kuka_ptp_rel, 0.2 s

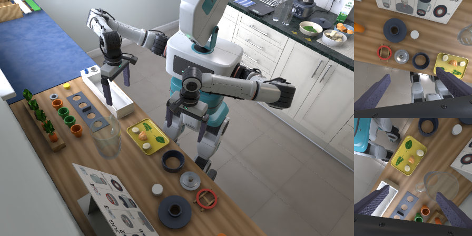R joints 127 50 -99 106 118 -102 -39, 395 -228 1152, 0 0 -100, 99 11 0, 128. L joints 127 30 -101 95 -58 96 -116, 424 124 1160, 0 0 -100, 2 -100 0, 125. Torso joints 388. Base. Camera 1007 375 1939, -60 -30 -75, -51 86 7

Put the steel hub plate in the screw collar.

R: PTP_REL {A1 -3.65, A2 -1.80, A3 1.04, A4 -3.60, A5 -2.84, A6 0.37, A7 -12.76}
R: GRIP(88.0)
L: PTP_REL {A1 -2.61, A2 2.47, A3 -1.59, A4 3.89, A5 -3.08, A6 -3.22, A7 2.30}
L: GRIP(91.8)
